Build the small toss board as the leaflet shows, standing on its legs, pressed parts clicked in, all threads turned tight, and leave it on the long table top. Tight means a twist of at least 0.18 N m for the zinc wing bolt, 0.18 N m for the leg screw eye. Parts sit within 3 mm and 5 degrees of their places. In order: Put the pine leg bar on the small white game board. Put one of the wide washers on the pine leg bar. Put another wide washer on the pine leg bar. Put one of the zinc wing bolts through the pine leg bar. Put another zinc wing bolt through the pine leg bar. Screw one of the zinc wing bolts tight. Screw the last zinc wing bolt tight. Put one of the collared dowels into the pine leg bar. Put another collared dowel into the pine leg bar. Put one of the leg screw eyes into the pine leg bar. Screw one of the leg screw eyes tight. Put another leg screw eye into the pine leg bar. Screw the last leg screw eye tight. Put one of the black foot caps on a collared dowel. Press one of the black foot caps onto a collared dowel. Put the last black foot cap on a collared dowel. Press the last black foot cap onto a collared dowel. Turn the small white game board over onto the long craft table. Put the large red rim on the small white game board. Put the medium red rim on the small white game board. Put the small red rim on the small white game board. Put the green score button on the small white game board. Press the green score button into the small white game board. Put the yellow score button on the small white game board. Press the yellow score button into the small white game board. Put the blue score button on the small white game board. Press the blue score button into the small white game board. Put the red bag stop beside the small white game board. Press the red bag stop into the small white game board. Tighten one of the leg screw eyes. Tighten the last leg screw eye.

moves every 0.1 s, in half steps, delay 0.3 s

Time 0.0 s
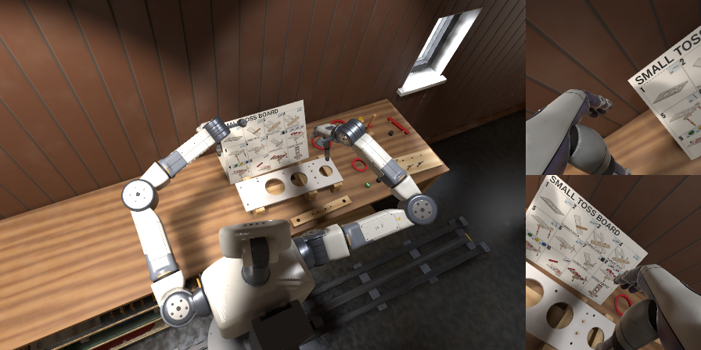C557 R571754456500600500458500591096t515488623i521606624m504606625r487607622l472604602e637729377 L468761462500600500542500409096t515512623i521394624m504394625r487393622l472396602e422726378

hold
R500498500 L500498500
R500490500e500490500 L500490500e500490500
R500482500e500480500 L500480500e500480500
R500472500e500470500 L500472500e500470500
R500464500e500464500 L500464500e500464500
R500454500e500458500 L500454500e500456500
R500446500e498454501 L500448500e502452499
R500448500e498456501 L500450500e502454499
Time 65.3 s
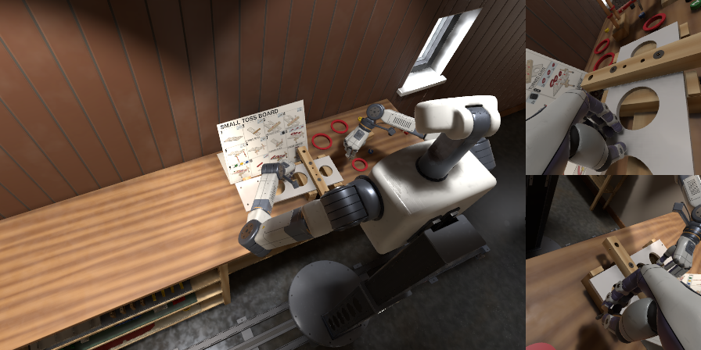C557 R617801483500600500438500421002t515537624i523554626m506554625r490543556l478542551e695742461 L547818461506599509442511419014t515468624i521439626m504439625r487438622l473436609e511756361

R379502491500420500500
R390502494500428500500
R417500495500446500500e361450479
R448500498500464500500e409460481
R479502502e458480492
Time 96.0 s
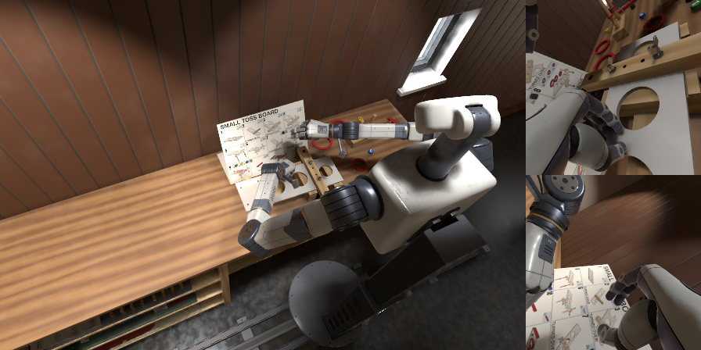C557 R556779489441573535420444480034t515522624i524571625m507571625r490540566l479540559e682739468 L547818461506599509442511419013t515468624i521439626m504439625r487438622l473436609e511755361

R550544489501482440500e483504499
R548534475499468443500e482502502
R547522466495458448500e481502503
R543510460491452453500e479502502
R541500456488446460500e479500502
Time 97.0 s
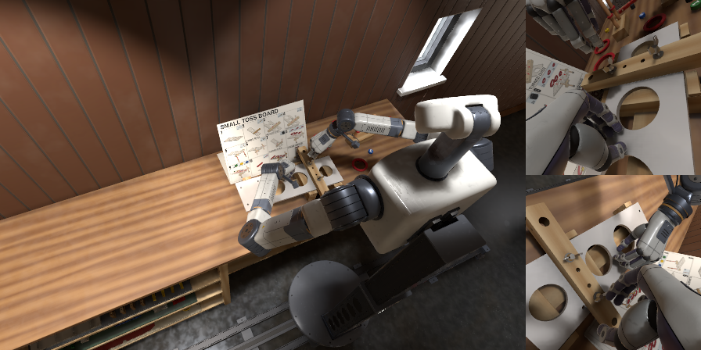C557 R582796481506595532423524442034t515522624i524571625m507571625r490540566l479540559e675740468 L547818461506599509442511419014t515468624i521439626m504439625r487438622l473436609e511755361

R528476470478450493500e487500502
R525476472479452497500e488502501
R522476476480458499500e491500501
R519480482483464499500e491500501
R516482487484470501500e491500501
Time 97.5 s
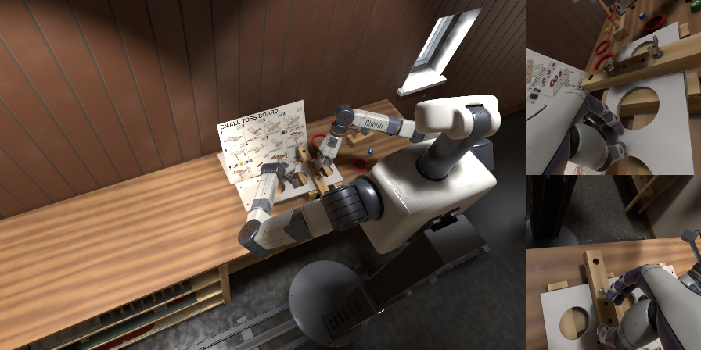C557 R591791469505598517463518409034t515522624i524571625m507571625r490540566l479540559e673741468 L547818461506599509442511419013t515468624i521439626m504439625r487438622l473436609e511755361

R512486490487476502500e493500500 Lt500504502
R507488493490482499500e493500500
R505494497493488500500
R502498499496492501500 Lt499504501
hold
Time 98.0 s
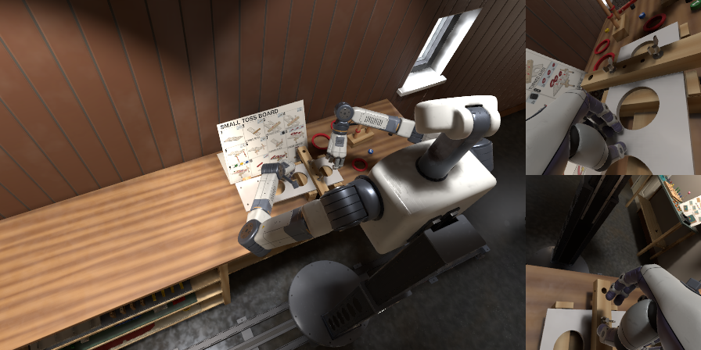C557 R596785462500600503493503400034t515522624i524571625m507571625r490540566l479540559e671741468 L547818461506599509442511419013t515467624i521439626m504439625r487438622l473436609e511755361

hold
hold
R491512501
R481526496
R466548489
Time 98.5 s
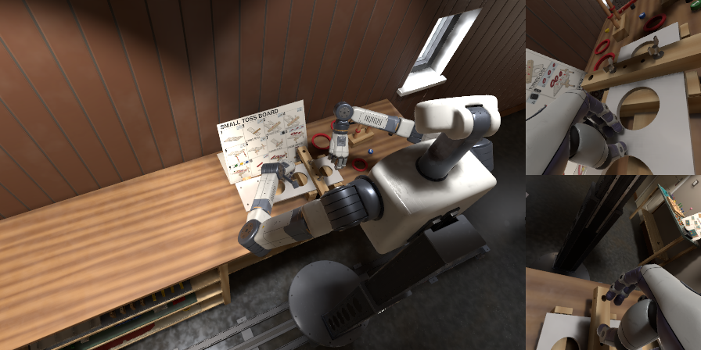C557 R597784461500600500500500400034t515522624i524571625m507571625r490540566l479540559e670741468 L547818461506599509442511419013t515467625i521439626m504439625r487438622l473436609e511755361

R457562485
R452570482
R452570482500502500500 Lt499504500
R462556487 Lt499505500
R476536492
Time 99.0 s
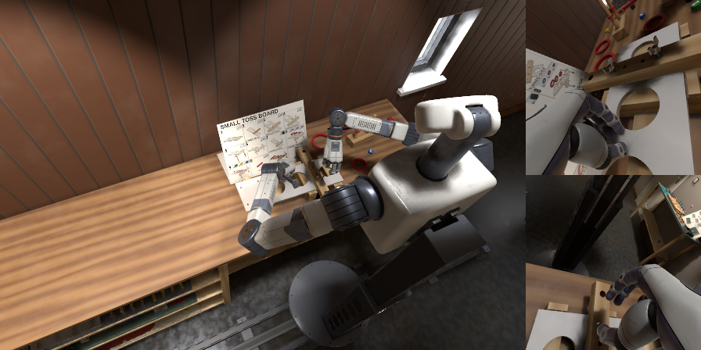C557 R591792459500600500500500400034t515522624i524571625m507571625r490540566l479540559e665744466 L547818461506599509442511419013t515467625i521439626m504439625r487438622l473436609e511755361

R489518498
R496508501500500500500
hold
hold
hold
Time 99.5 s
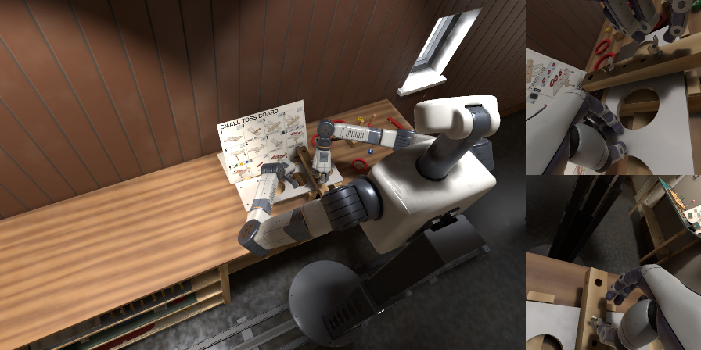C557 R583804455500600500499500400034t515522624i524571625m507571625r490540566l479540559e656747462 L547818461506599509442511419014t515468624i521439626m504439625r487438622l473436609e511755361

hold
R498512501
R498524501 Lt499505502
R500526500
R500518500 Lt499504502
R503510501
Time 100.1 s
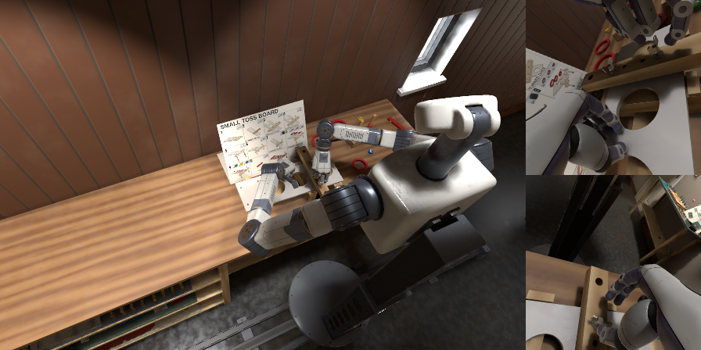C557 R583806455500600500499500400034t515522624i524571625m507571625r490540566l479540559e656747462 L547818461506599509442511419014t515468624i521439626m504439625r487438622l473436609e511755361

R506504501
R511502498
R512502492 Lt499505501
R510502486
R506502484
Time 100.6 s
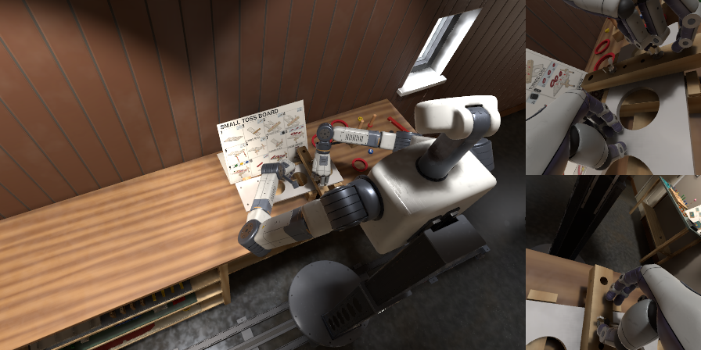C557 R584809455500600500499500400034t515522624i524571625m507571625r490540566l479540559e656749461 L547818461506599509442511419013t515467625i521439626m504439625r487438622l473436609e511755361

R501502483
R493502483
R487502484
R483502489
R479500494t498502500
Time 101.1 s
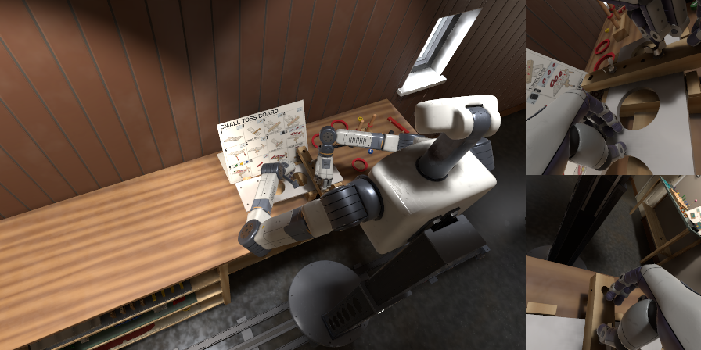C557 R586809450500600500499500400034t515522624i524571625m507571625r490540566l479540559e660750460 L547818461506599509442511419013t515468625i521439626m504439625r487438622l473436609e511755361

R477500498
R476502507t495503500
R477502513t493503500
R481502518t490502500
R483502521t487500500
